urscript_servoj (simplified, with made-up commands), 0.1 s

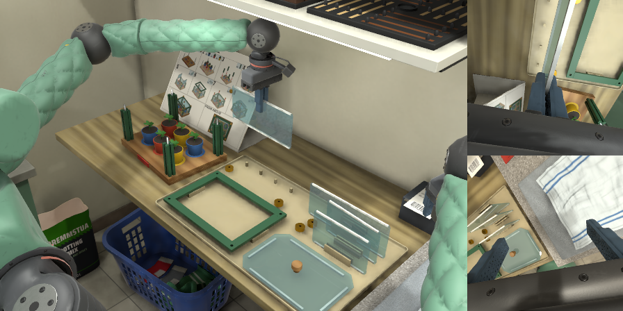R joints 113 81 -86 107 -80 93 -134, 679 -559 308, 31 14 -94, -27 -93 -23, 110. L joints 107 33 -92 90 104 -96 -31, 829 98 246, 0 -1 -100, -100 -1 0, 3. Torso joints 554. Base. Camera -44 -835 920, 53 64 -55, 77 -64 0
right: servoj([1.9648, 1.4050, -1.5069, 1.8591, -1.3973, 1.6241, -2.3414])
right: rq_move(0)
left: servoj([1.8650, 0.5709, -1.6033, 1.5735, 1.8135, -1.6823, -0.5457])
left: rq_move(248)
set_torso([0.554])
set_base([0.000, 0.000, 0.0000])

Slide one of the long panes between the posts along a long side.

left: servoj([1.8708, 0.6541, -1.6041, 1.6025, 1.8117, -1.7079, -0.6067])
left: rq_move(255)
set_base([0.000, 0.000, -0.0005])
